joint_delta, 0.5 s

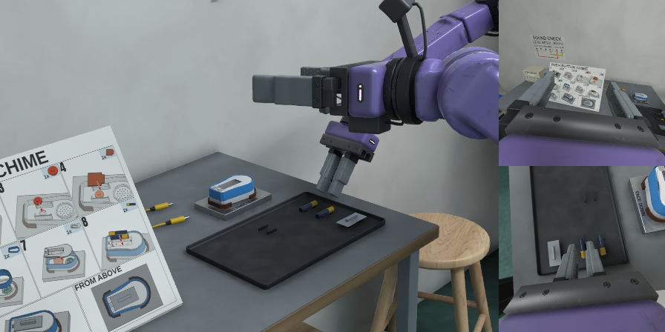R joints 118 82 40 123 84 38 -30, 464 -243 54, 37 49 -79, 80 -61 0, 19. L joints 133 111 77 137 77 40 -9, 472 325 426, 92 -39 -8, -40 -90 -17, 94. Torso joints 715. Base. Camera 375 1195 684, 15 -91 -37, -99 -15 -4

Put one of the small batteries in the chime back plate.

R487494493495501478504500 L500500500500499500501500 B500500500
